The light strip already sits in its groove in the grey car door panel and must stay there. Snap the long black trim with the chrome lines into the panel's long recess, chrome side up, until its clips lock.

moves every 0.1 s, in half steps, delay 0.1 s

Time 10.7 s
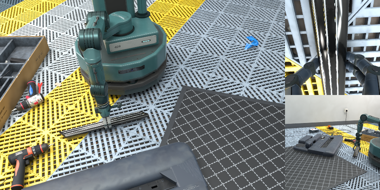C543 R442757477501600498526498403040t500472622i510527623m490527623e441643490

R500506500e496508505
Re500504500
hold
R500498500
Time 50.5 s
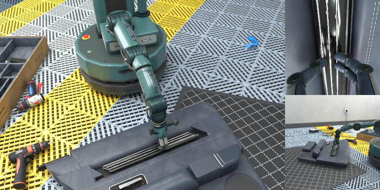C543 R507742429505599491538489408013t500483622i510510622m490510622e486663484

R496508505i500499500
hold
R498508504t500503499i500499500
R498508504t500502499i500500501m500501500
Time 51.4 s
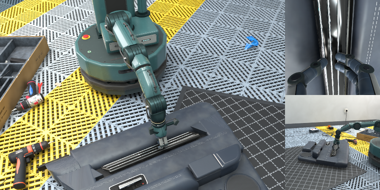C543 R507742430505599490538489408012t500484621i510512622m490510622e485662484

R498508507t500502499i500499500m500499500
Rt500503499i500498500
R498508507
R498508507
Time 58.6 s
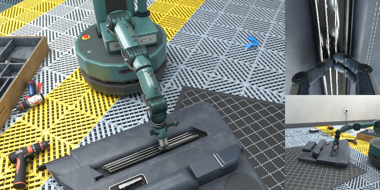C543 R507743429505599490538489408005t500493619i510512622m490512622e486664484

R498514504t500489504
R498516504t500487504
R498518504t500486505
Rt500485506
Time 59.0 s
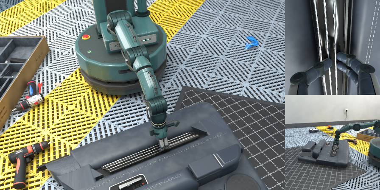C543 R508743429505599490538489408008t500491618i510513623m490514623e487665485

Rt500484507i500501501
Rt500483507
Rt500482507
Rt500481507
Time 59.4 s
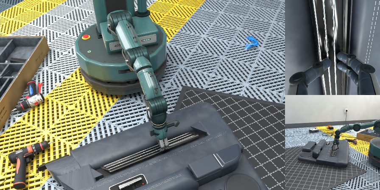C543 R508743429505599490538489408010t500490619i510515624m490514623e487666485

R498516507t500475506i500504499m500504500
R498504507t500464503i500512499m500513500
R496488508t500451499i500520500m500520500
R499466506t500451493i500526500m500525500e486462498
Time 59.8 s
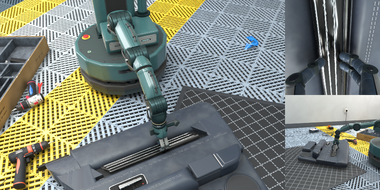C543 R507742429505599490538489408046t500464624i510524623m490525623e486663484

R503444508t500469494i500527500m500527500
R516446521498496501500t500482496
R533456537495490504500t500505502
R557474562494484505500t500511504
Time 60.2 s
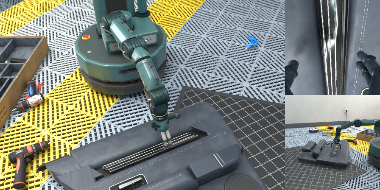C543 R510733432504599489540489409099t500435618i510549624m490549624e485654485

R577490582489478506500t500511504
R587498592489476506500t500506502
R586498593490476507500e551482554
R586500593489476508500
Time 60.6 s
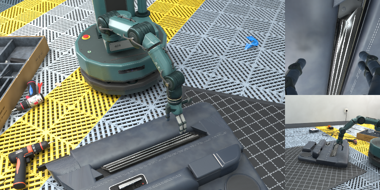C543 R526731449502598482555484418090t500447622i510551623m490551623e492643494

R586500593489476508500
R589500593490476507500
R587498592490476507500
R586498593489476506500
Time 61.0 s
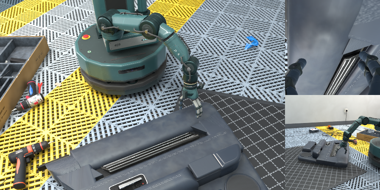C543 R545731469500597474570482431090t500447622i510551623m490551623e505641507

R585500591488476507500
R585500591489476508500
R583502590490478507500
R570512575491480504500
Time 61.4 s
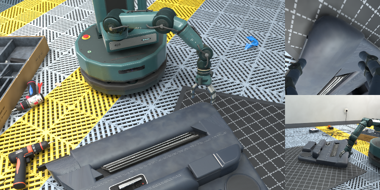C543 R566731492499594465583481448090t500447622i510551623m490551623e521643524

R552530556492484503500e542542538
R531550531495492504500
R512564513
R501564502
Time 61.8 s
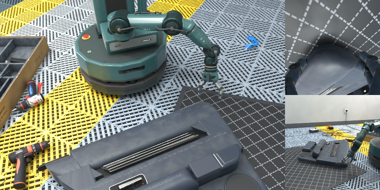C543 R573741499499592462587482454090t500447622i510551623m490551623e529653529

R496556495
R492540489
R489524483
R487508480
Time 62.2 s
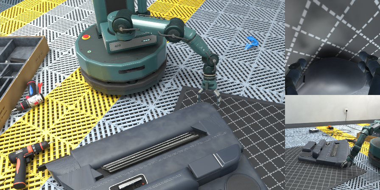C543 R572751497499592462587482454090t500447622i510551623m490551623e529661528

R486500478
R488498481
R493498488
R495498494
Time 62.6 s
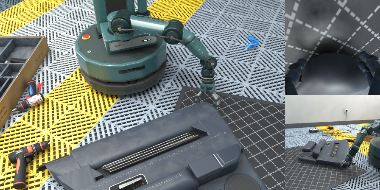C543 R570751494500592462587482454090t500447622i510551623m490551623e528660526

hold
hold
hold
R496498495
R492498486
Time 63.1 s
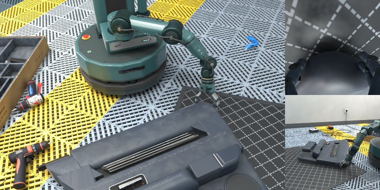C543 R569751493500592462587481454090t500447622i510551623m490551623e527660525

R487498477
R480498467
R469500453
R466500445t500502500m500497500
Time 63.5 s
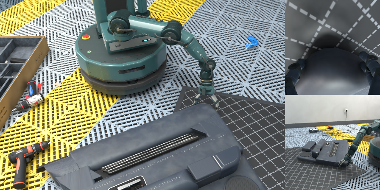C543 R566751487500592462587481454092t500446622i510551623m490555622e525660522

R464500442t500501500i500499500m500496501
R461498439t500506502i500496501m500493502
R459498436t500510502i500492501m500490502
R462500436t500511502m500489502
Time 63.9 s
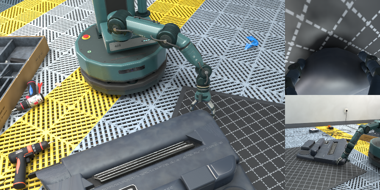C543 R560751476500593462587481454089t500447622i510548624m490555623e521659515

R462500436
R460500437499500498500t500507501i500499500m500491502
R459500436499502498500t500504501i500502500m500493502
R460498437498504501500t500502500i500504499m500494501
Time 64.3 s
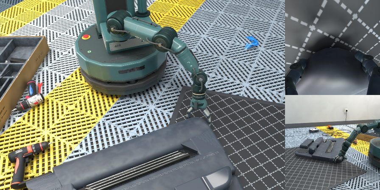C543 R553751464500593462586481453087t500449623i510544624m490556622e516660508

R463498438498504501500t500501500e473518471
R462500436497504500500t500501500i500504499m500494501e473516471
R459500436497504500500t500501500i500503500m500495501e479512469
R460498437500504500500e477512470
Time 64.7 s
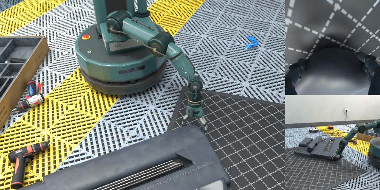C543 R546751452498592462585481451090t500447622i510549623m490556622e512662502

R461498439499506498500t500500501m500496501e478514471
R461498439i500501500e481516472
R460498440500506500500e482524473
R463500445500506500500t500504500i500499500m500493502e484526479
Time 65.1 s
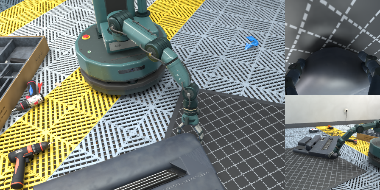C543 R539751441498593462584481450093t500446623i510550623m490556622e509665497

R467500450t500508501i500495501m500490503
R470498457t500511501i500493501m500486503
R476500468t500510502m500487503
R483500478t500508501i500497500m500488502
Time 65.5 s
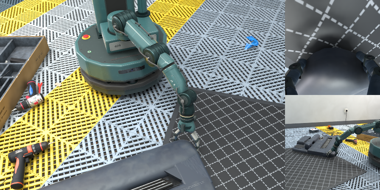C543 R535751432498593462584481449088t500448622i510544624m490557622e507669494

R488498487t500506501i500501500m500489502
Rt500504501i500503500m500491503
Rt500502500i500504499m500491502
Rt500501500i500504499m500492502
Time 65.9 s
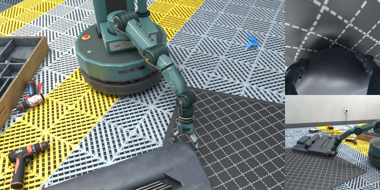C543 R534751431498593462584481449090t500447622i510546624m490557622e507670494

R492498496m500493502
R499496506t500501501i500503500
R507490515500504500500m500494502
R516476528
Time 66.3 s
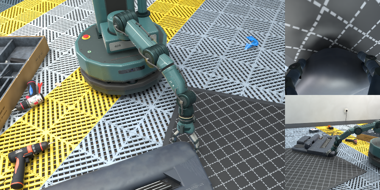C543 R535750433497592462583481448090t500447623i510550624m490555623e507668494

R526458538t500500499i500502499m500496500
R524430535t500500499
R521408527
R513394520i500501500m500501500
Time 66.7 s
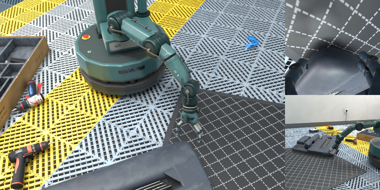C543 R540737439497592462583481448089t500448622i510551623m490551623e508653496

R512390519
R508408514
R507434510
R504464505e495486506
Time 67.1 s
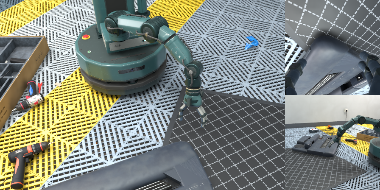C543 R542718442497592462583481448090t500448622i510552623m490552623e506638499

R502486503500500500500
hold
hold
hold
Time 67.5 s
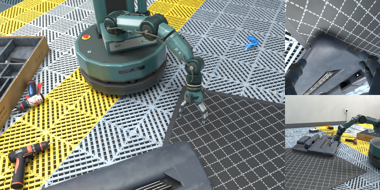C543 R542716443497592462583481448090t500448622i510552623m490552623e506638500

hold
hold
hold
hold
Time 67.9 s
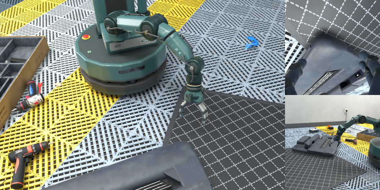C543 R542716443497592462583481448090t500448622i510552623m490552623e506638500

hold
hold
hold
hold
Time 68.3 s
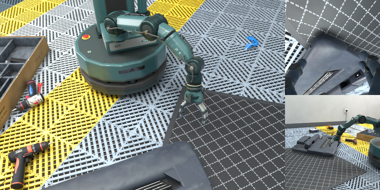C543 R542716443497592462583481448090t500448622i510552623m490552623e506638500

done
